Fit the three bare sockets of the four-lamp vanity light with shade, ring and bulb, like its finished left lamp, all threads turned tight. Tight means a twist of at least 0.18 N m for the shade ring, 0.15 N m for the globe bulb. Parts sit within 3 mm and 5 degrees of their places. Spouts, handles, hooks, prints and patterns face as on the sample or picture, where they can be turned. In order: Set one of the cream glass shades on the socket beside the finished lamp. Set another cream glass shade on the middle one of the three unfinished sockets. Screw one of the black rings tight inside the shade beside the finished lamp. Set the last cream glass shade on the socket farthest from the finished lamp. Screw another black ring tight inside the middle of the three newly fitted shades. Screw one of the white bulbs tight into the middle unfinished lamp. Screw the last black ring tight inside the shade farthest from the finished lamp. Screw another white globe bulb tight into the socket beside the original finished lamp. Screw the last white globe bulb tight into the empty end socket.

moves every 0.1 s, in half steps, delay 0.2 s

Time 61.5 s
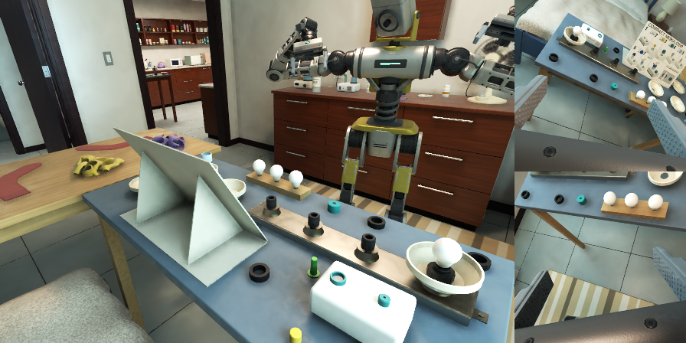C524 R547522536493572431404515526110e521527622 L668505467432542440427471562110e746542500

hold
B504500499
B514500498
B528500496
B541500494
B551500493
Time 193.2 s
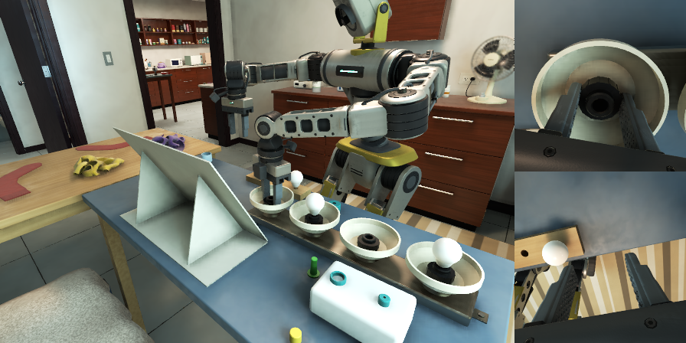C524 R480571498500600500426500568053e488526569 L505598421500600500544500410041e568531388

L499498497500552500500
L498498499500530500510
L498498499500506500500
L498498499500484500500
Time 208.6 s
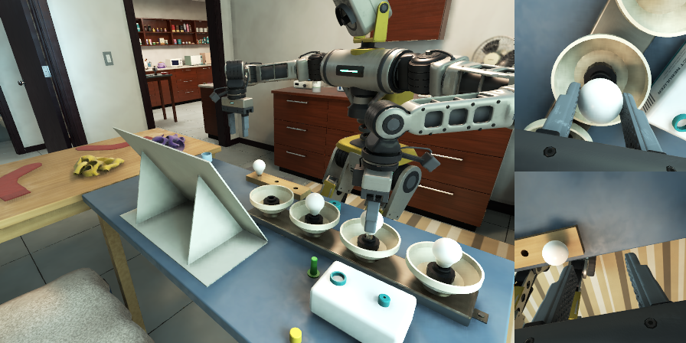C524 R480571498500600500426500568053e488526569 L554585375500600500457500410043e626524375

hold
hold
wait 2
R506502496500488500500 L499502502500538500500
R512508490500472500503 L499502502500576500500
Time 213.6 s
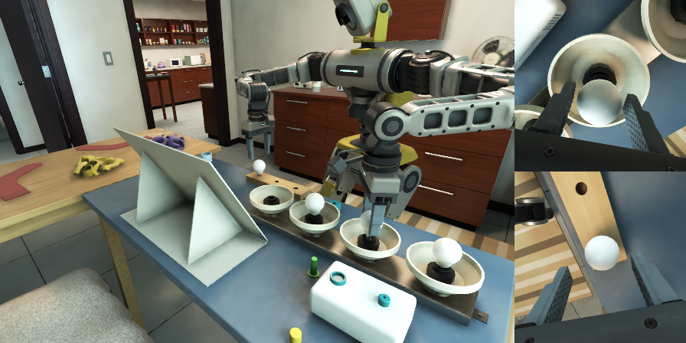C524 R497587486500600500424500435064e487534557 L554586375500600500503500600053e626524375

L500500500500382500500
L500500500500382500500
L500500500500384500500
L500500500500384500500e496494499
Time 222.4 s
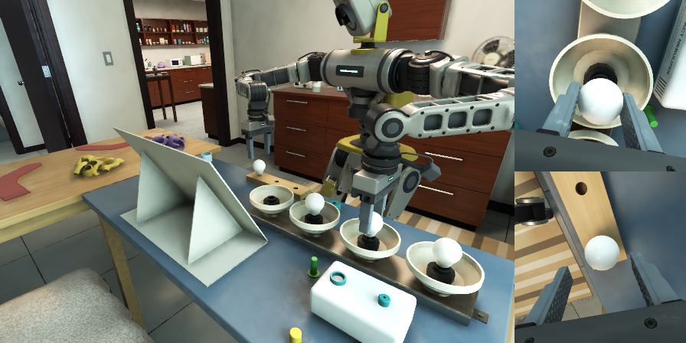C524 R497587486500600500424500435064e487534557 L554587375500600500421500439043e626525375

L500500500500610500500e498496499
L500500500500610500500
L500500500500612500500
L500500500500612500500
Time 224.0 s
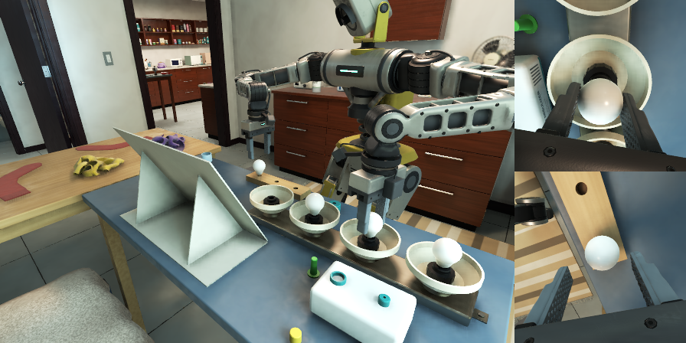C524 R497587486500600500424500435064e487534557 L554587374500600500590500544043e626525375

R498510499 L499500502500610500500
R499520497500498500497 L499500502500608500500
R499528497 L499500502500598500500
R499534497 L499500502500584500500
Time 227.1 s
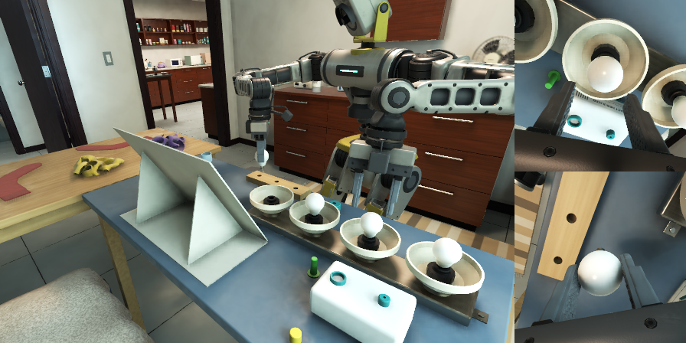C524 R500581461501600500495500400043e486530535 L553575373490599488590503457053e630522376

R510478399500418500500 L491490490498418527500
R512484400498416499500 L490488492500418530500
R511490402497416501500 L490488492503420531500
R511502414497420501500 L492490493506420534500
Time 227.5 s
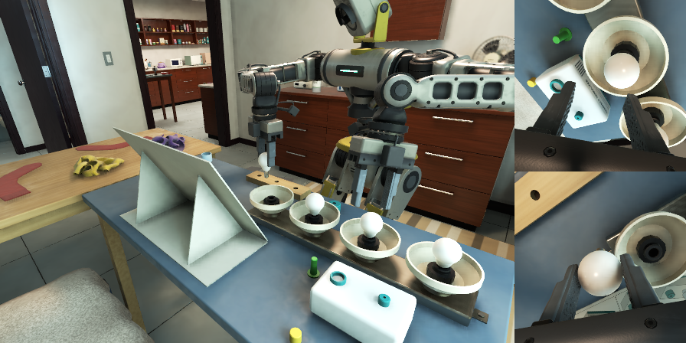C524 R503576439501600501554500416043e493525513 L551572371482596477596522518053e632521377

R508516434497428501500 L492490493506420536500
R501524462497452501500 L492488493507422537500
R499526485499476502500 L492490493509424540500
R500516496500490500500 L492490493512424543500
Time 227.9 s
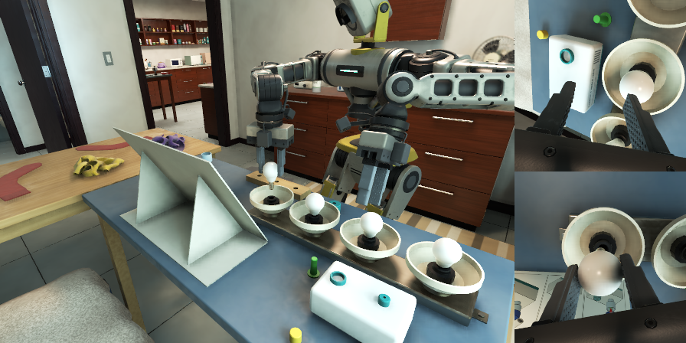C524 R505577422500600500591500458043e505523495 L549570369474591468560542568053e634521377

L492490493514426544500
L490492492515428546500
L492494493514430548500
L494496493518432549500
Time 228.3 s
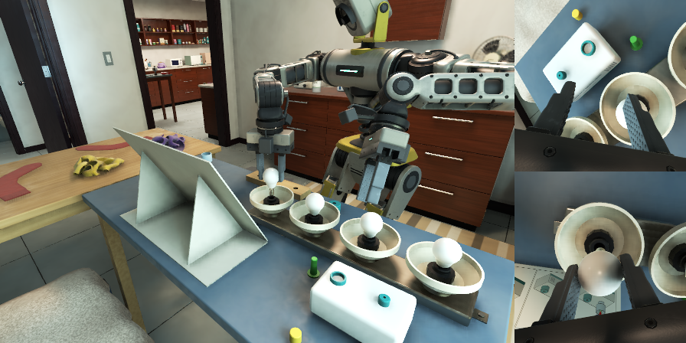C524 R505580421500600500594500465043e507524493 L547568368466585459499544590053e636521378

L494496493520432550500
L493500495520436550500
L493504495517446547500
L497510497513464533500
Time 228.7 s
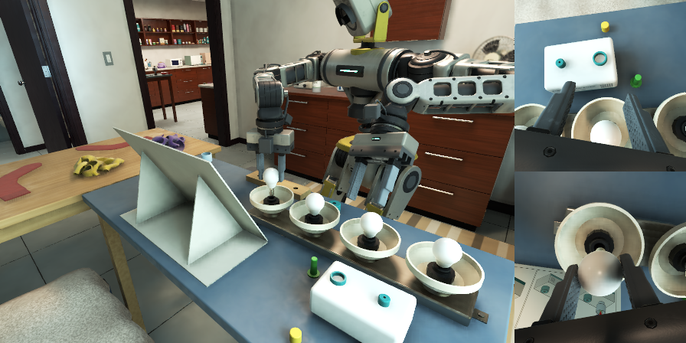C524 R505580421500600500594500465043e507524493 L545567366460577450442521578053e638521379

L500512500508480518500
L500508500
hold
L500500500500500500500
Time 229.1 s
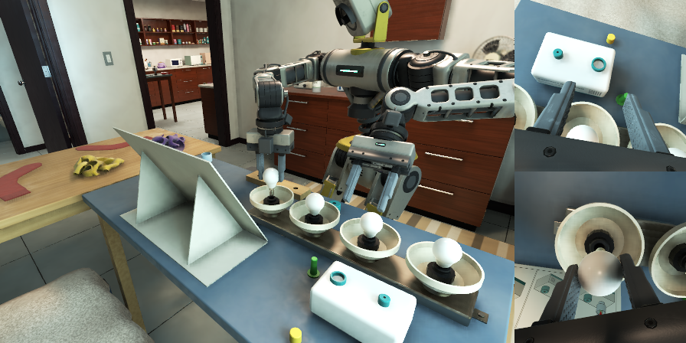C524 R505580421500600500594500465043e507524493 L545569366456572446422500563053e639521379

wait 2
R499504502
R499510504
R499512502
R500510500
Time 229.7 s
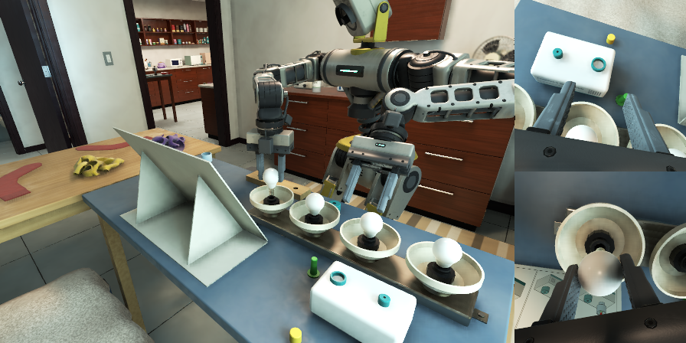C524 R505580421500600500594500465043e507525493 L545569366456572446422500563053e639521379

R500510500
R500512500
R498512499
R500510500
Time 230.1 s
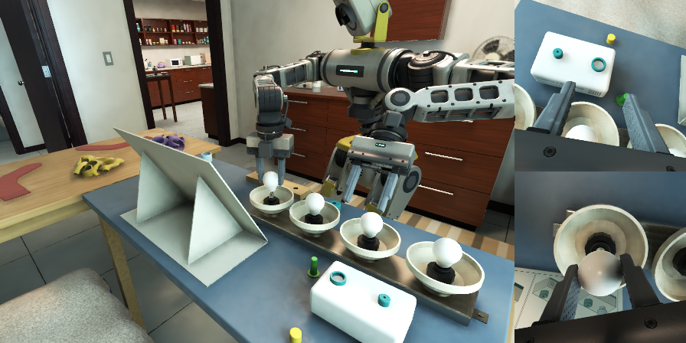C524 R505583421500600500594500465043e506526494 L545569366456572446422500563053e639521379

R500510500
R500510500
R500510500
R499510502
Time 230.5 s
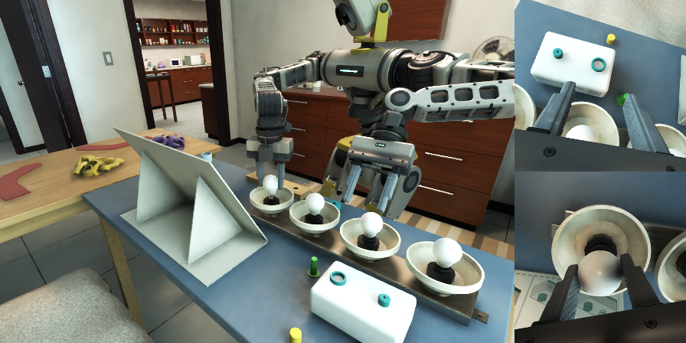C524 R505585421501600500594499465044e507527493 L545569366456572446422500563053e639521379

R500500500
hold
hold
hold
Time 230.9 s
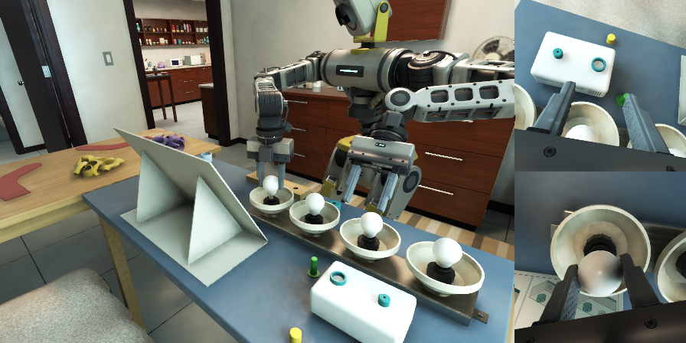C524 R505585421500600500594500465043e507527493 L545569366456572446422500563053e639521379

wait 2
R499502502500536500500
R499502502500576500500
R497502501502600501500
R497502501502610501500
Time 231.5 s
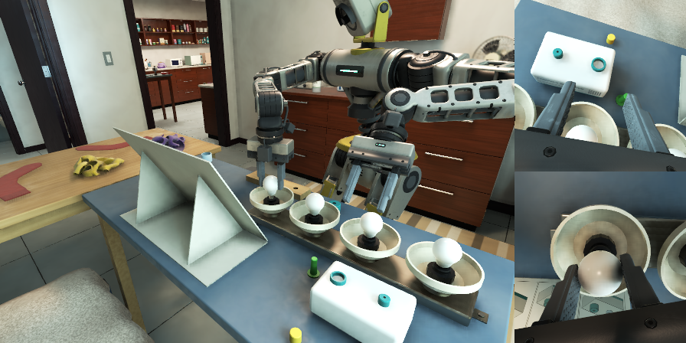C524 R505585421500600500585500448043e507527494 L545569366456572446422500563053e639521379

R497502501502616501500
R497502501502618501500
R497502501502618501500
R497502503502616501500
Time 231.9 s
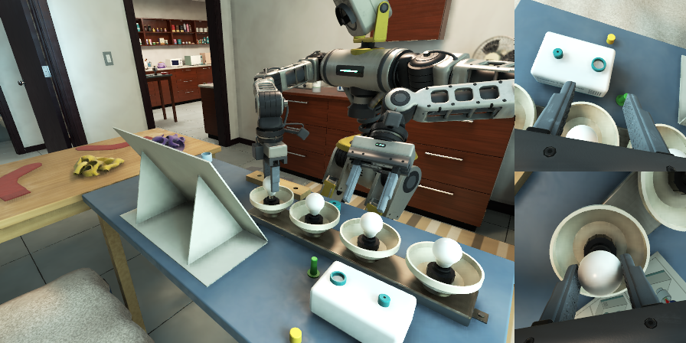C524 R505585421500600500518500402043e507528493 L545569366456572446422500563053e639521379

R499502504503616499500
R499502504503618499500
R499502504503618499500e504514501
R499502504503618499500
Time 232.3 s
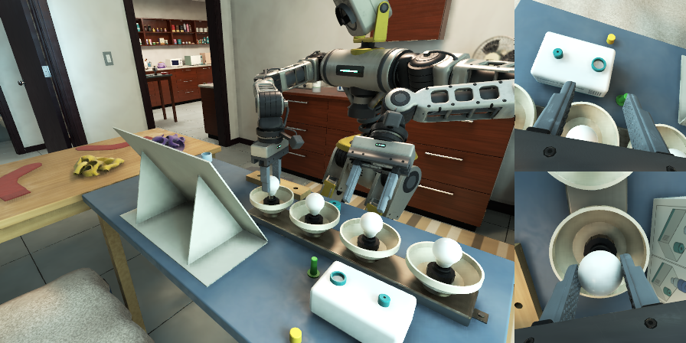C524 R505586421500600499445499417043e507528493 L545569366456572446422500563053e639521379

R499502504503618499500
R499502504503616499500
R499502504501616498500
R500502504501618498500
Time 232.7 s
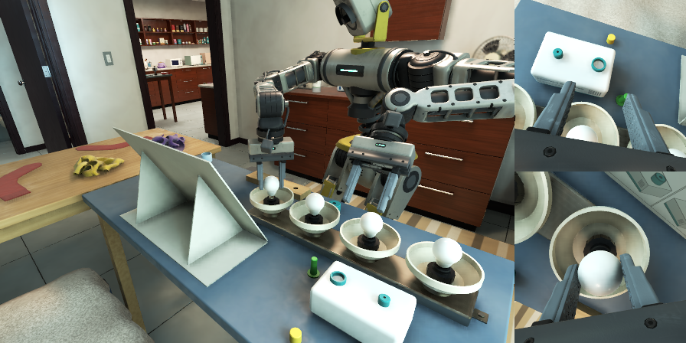C524 R505586421499600500400499502043e507530493 L545569366456572446422500563053e639521379

R500502504501618498500
R500502504501618496500
R501502503499616497500
R501502503499616497500
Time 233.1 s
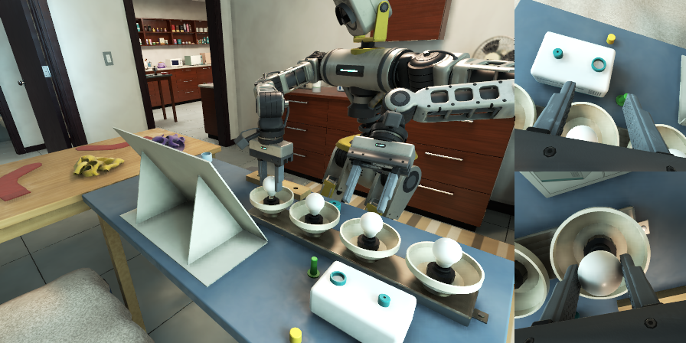C524 R504586421499600500438499579043e508531493 L545569366456572446422500563053e639521379

R501502503499618497500
R501502503501618498500
R501502503500616500500
R501502503500614500500
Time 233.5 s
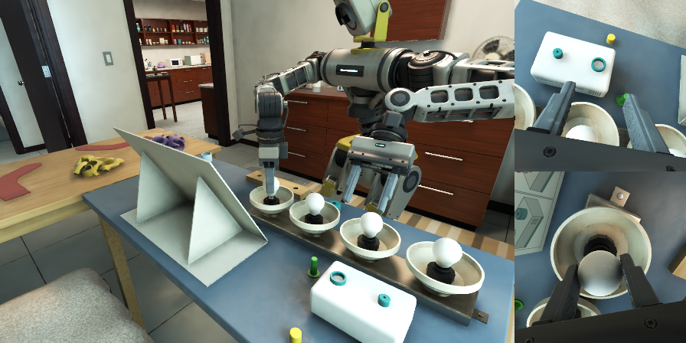C524 R504586421500600500511500599043e508532493 L545569366456572446422500563053e639521379

R501502503500600500500
R499502502500582500500
R499502502500556500500
R500502500500532500510
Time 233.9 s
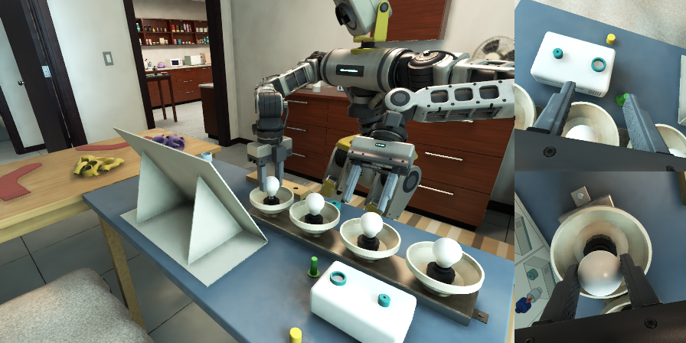C524 R505586421500600500585500553043e508534493 L545569366456572446422500563053e639521379

R500502500500506500500
R499502502500484500500
R499502502500456500500
R500502500500428500500e500502500
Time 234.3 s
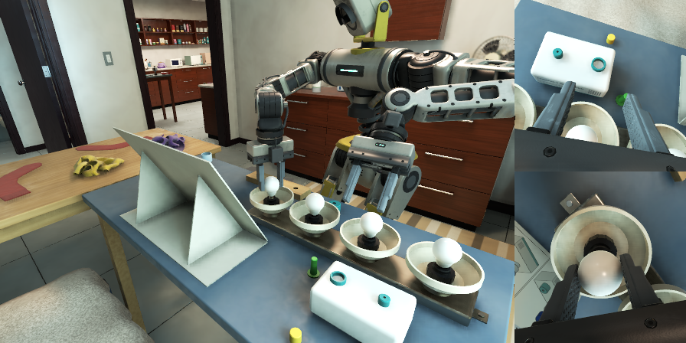C524 R505586421500600500593500537043e509534493 L545569366456572446422500563053e639521379

R501498498500404500500
R501498498500390500500
R500498500500384500500
R500500500500382500500
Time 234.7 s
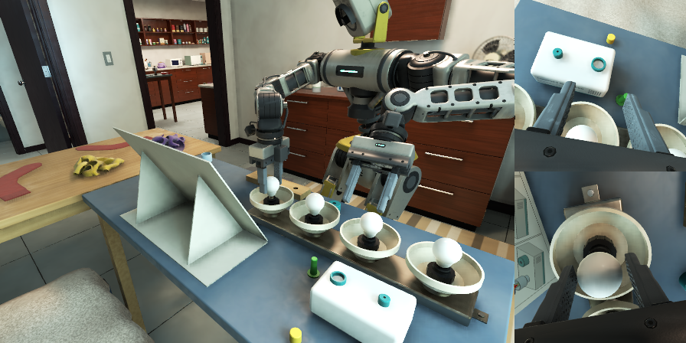C524 R505586421500600500556500583053e508534493 L545569366456572446422500563053e639522379

R500500500498382499500
R500500500498382499500
R500500500500382500500
R500500500500382500500
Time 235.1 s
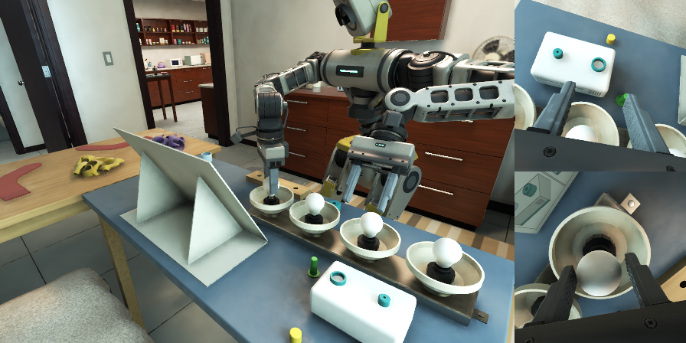C524 R505586421501600500471500596053e508532493 L545569366456572446422500563053e639521379

R500500500498382499500
R500500500498382499500
R500500500499382502500
R500500500499382502500
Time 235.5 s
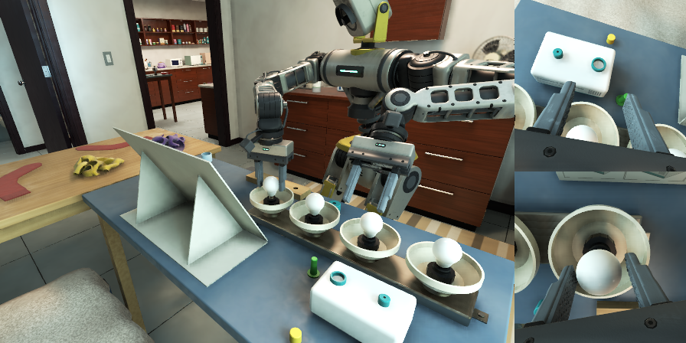C524 R505586421500600500412500547053e507531493 L545569366456572446422500563053e639521379

R500500500500382500500
R500500500500382500500
R500500500500382500500
R500500500500384500500
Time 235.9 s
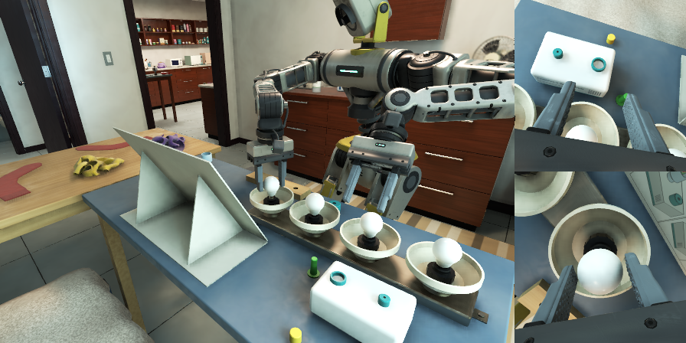C524 R505586421500600500408500461053e507529493 L545569366456572446422500563053e639521379

R500500500498384499500
R500500500500382500500
R500500500500382500500
R500500500500382500500
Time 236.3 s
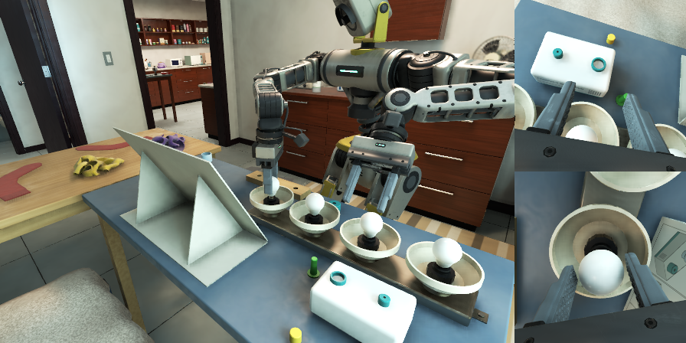C524 R505586421500600500472500404053e507528494 L545569366456572446422500563053e639521379

R500500500500382500500
R500500500500384500500
R500500500500398500500
R500500500500418500486
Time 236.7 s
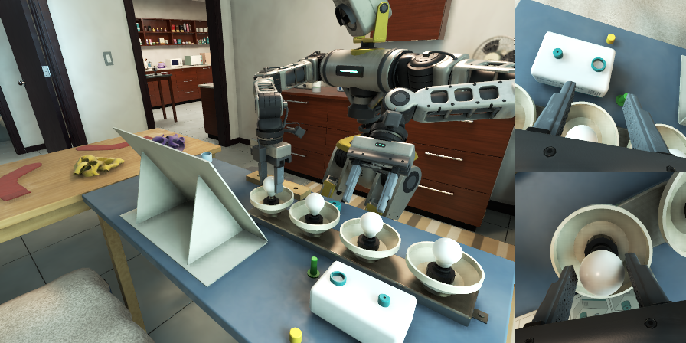C524 R505586421500600500566500425053e507527494 L545569366456572446422500563053e639521379

R500500500500444500500
R498500499500466500500
R498500499500484500500
R500500500500496500495
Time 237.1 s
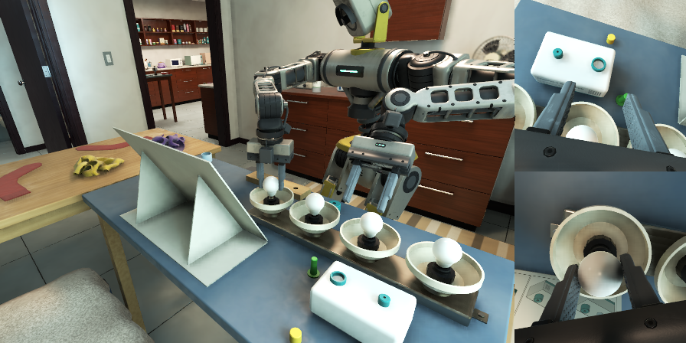C524 R505586421500600500596500470043e507527493 L545569366456572446422500563053e639521379

hold
hold
R498500499500536500500e501508503
R498500499500572500500
R498500499500594500500
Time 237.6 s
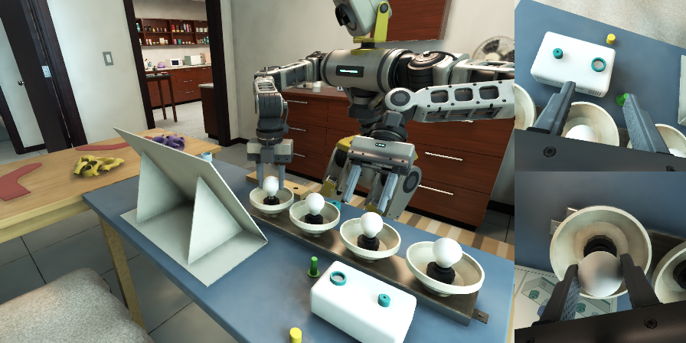C524 R505586421500600500596500471043e507527493 L545569366456572446422500563053e639521379

R497500501500606500500
R497500501500610500500
R497500501502610501500
R497500501502612501500
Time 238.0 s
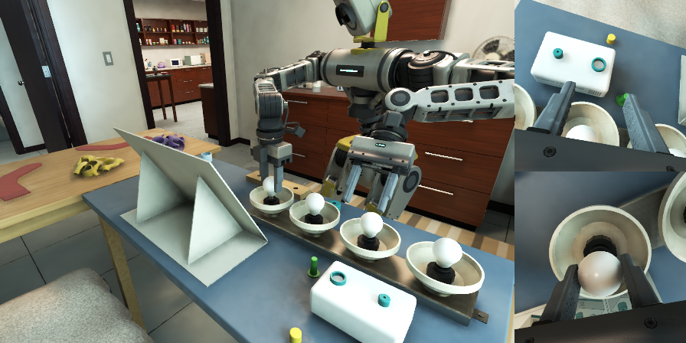C524 R505586421500600500561499421043e507528494 L545569366456572446422500563053e639521379

R497500501502612501500
R497500503502612501500
R497500503503612499500
R497500503503612499500
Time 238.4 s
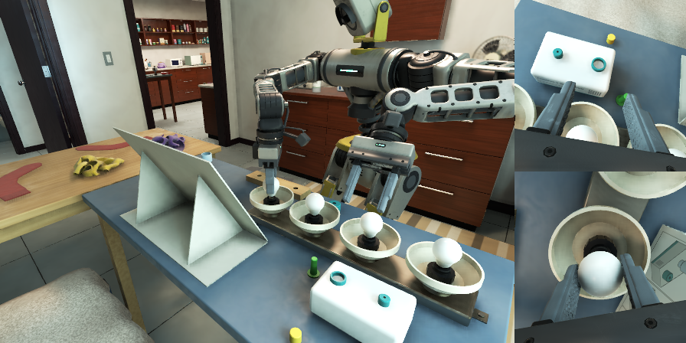C524 R505586421500600499472499404043e507528493 L545569366456572446422500563053e639521379

R499500504503612499500e502510501
R499500504503610499500
R499500504503610499500
R499500504501612498500
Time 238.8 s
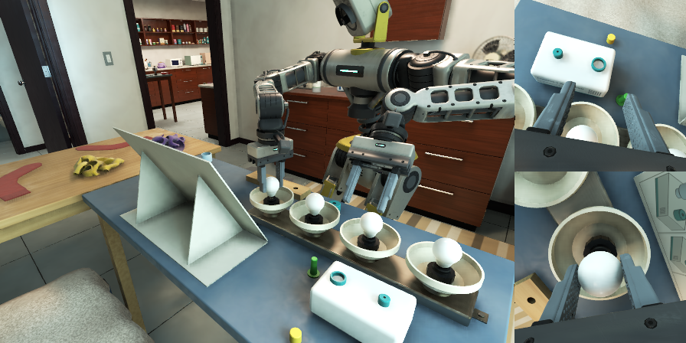C524 R505586421500600499410499456043e507530493 L545569366456572446422500563053e639521379

R499500504501612498500
R500500504501612496500
R500500504501612496500
R500500504501612496500
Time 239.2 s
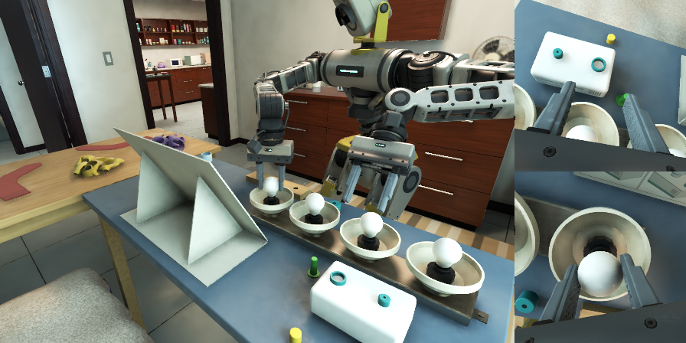C524 R505587421499600499407499537043e507531493 L545569366456572446422500563053e639521379

R500500504501612498500
R501500503501610498500
R501500503499610497500e501516503
R501500503498612499500
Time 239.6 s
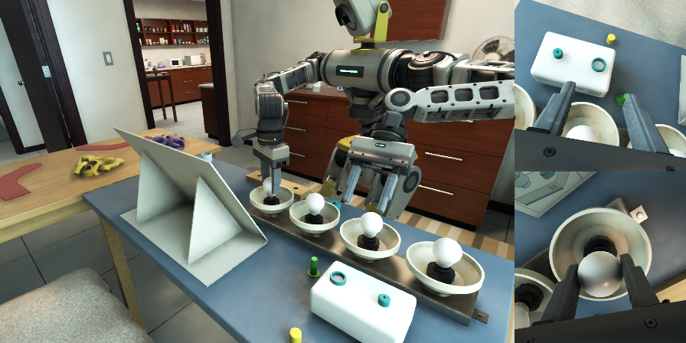C524 R504587421500600500466500594043e508531493 L545569366456572446422500563053e639521379

R501500503500612500500
R501500503500610500500
R501500503500606500500
R502500501500594500500
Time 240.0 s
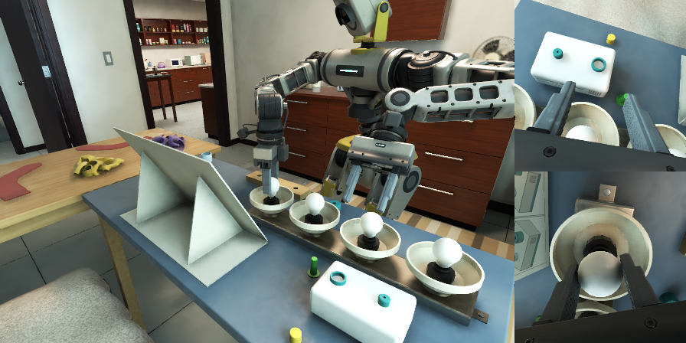C524 R504587421500600500547500588043e508534493 L545569366456572446422500563053e639521379

R500500500500578500500
R500500500500554500500
R500500500500530500510
R500500500500506500500
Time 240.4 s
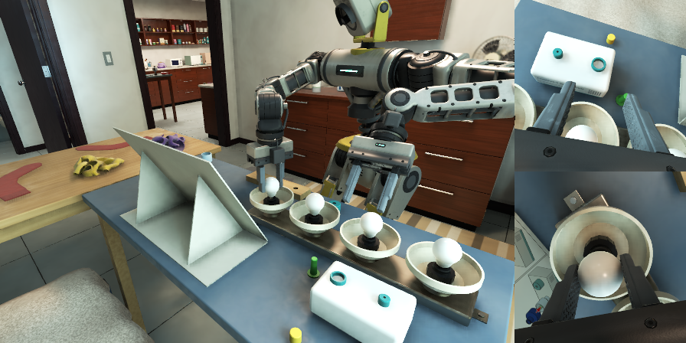C524 R505587421500600500589500546043e509535493 L545569366456572446422500563053e639521379

R500500500500484500500
R500500500500454500500
R500500500500428500500
R500500500500406500500
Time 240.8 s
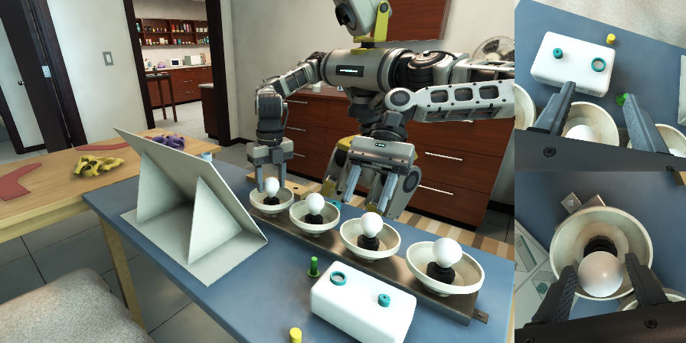C524 R505587421500600500590500543053e509535493 L545569366456572446422500563053e639521379

R500500500498390499500
R500500500498384499500
R500500500500382500500
R500500500499382502500
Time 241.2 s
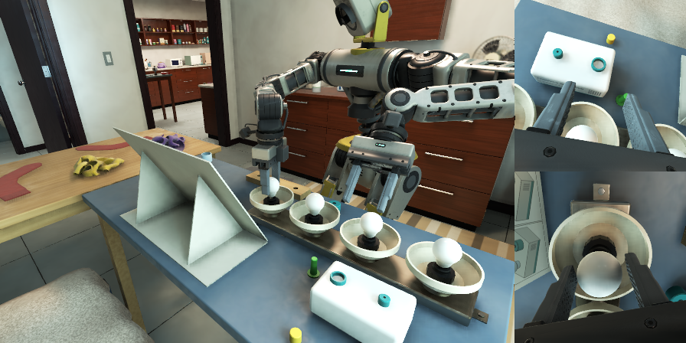C524 R505587421500600500537500593053e508534493 L545569366456572446422500563053e639521379

R500500500500382500500
R499500502500382500500
R500498500498382499500
R500500500498382499500
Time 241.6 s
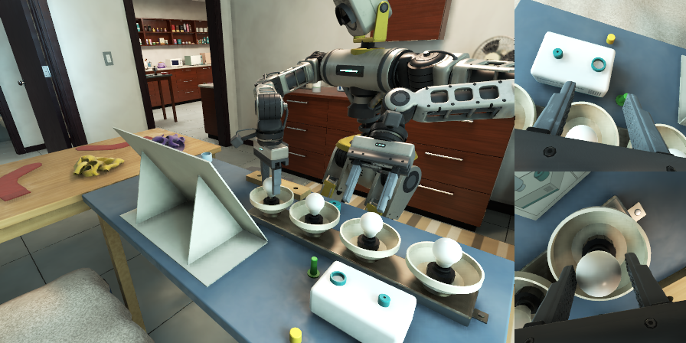C524 R504587421500600500451500587053e508532493 L545569366456572446422500563053e639521379

R500500500500382500500
R500500500500382500500
R500500500500382500500
R500500500498384499500
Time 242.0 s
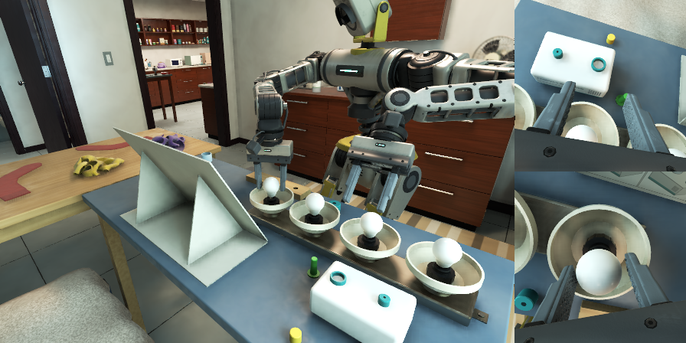C524 R505587421500600500404500527053e507530493 L545569366456572446422500563053e639521379

R501500498498384499500
R500500500499382502500e500502500
R500500500499382502500
R500500500500382500500
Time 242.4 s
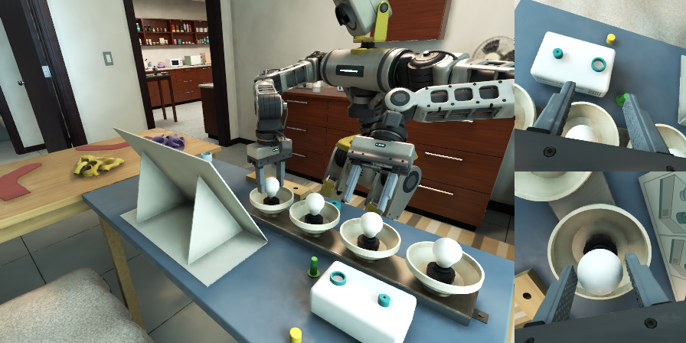C524 R505587421500600500425500433053e507529493 L545569366456572446422500563053e639521379

R500500500500382500500
R500500500500382500500
R500500500500382500500
R500500500500382500500
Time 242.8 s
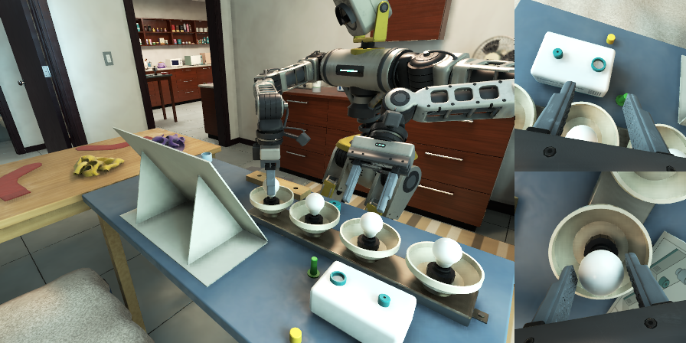C524 R505587421500600500494500400053e507529493 L545569366456572446422500563053e639521379

R500500500500384500500
R500500500500398500500
R500500500500418500486
R500500500500444500500
